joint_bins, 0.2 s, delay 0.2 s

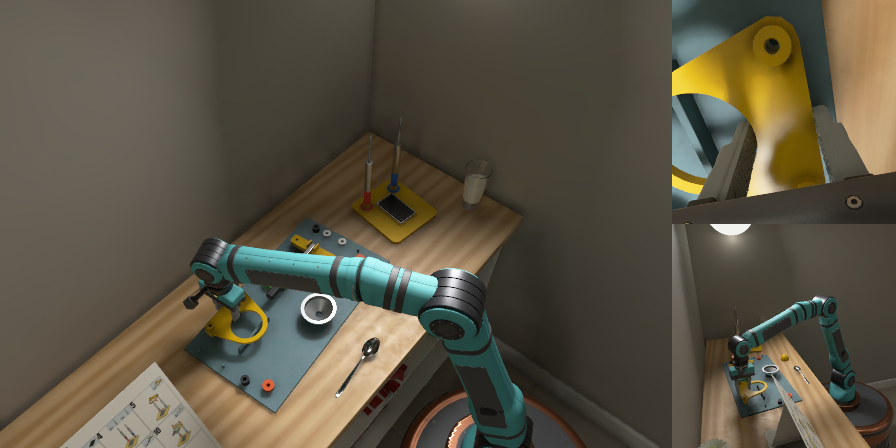R joints -42 17 86 0 76 105, 629 516 61, 1 0 -100, 89 45 0, 45. Base. Camera -181 640 1347, 56 -31 -77, -49 -87 0

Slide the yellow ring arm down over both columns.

137 119 131 125 134 124 74 128 128 128
